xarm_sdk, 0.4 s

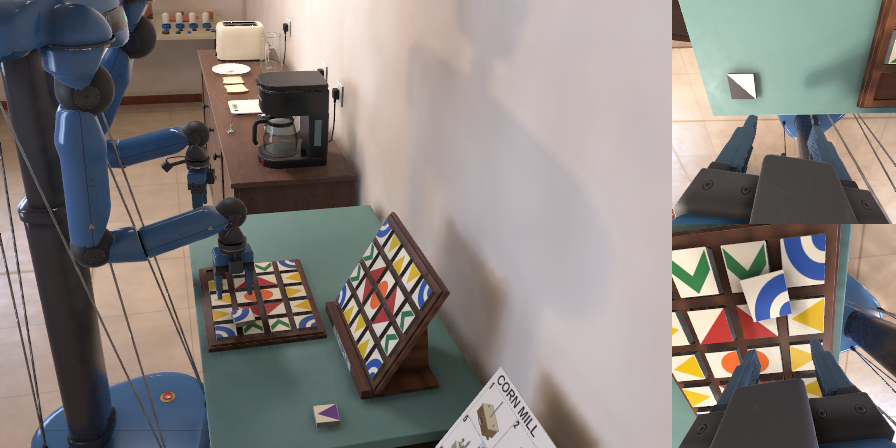R 351 -123 70, 0 -1 -100, -96 -29 0, 65. L 220 222 132, -1 0 -100, 0 -100 0, 66. Base. Camera 521 -1541 1059, 5 87 -49, 100 -3 4
right.set_servo_cartesian([350.5, -122.9, 70.1, 179.8, -0.8, -73.3])
right.set_gripper_position(590)
left.set_servo_cartesian([219.7, 221.9, 131.7, 180.0, 0.4, -0.2])
left.set_gripper_position(598)
base.move(0.0, 0.0, 0.0)

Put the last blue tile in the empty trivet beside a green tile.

right.set_servo_cartesian([371.5, -171.5, 69.8, 179.8, -0.2, -72.9])
right.set_gripper_position(601)
left.set_servo_cartesian([219.6, 222.2, 131.7, 180.0, 0.4, -0.2])
